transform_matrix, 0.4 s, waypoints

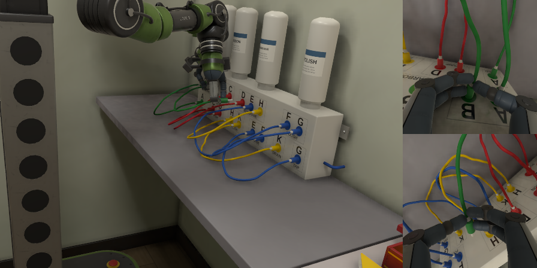R 377 -128 149, 33 10 -94, 55 79 28, 3, tips 0 -13 128, 12 4 131, -12 11 130. L 488 154 113, 12 0 -99, -10 100 -1, 2, tips 0 13 128, 12 -3 130, -12 -11 131. Base. Camera -188 -1060 436, 46 82 -34, 89 -46 9
right matrix: -0.766 0.551 0.331 0.377 0.609 0.787 0.100 -0.128 -0.205 0.278 -0.938 0.149; gripper: 0.003; thumb: 0.000 -0.013 0.128; index: 0.012 0.004 0.131; middle: -0.012 0.011 0.130
left matrix: -0.988 -0.096 0.117 0.488 -0.096 0.995 0.003 0.154 -0.117 -0.008 -0.993 0.113; gripper: 0.002; thumb: 0.000 0.013 0.128; index: 0.012 -0.003 0.130; middle: -0.012 -0.011 0.131
base: 0.000 0.000 0.000

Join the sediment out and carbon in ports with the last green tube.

right matrix: -0.767 0.551 0.328 0.380 0.608 0.787 0.100 -0.128 -0.203 0.276 -0.939 0.148; gripper: 0.000; thumb: 0.000 -0.008 0.126; index: 0.012 -0.001 0.128; middle: -0.012 0.007 0.128
left matrix: -0.980 -0.154 0.129 0.484 -0.154 0.988 0.011 0.154 -0.129 -0.009 -0.992 0.113; gripper: 0.000; thumb: 0.000 0.002 0.121; index: 0.012 0.006 0.125; middle: -0.012 -0.001 0.125
base: 0.001 0.000 -0.001
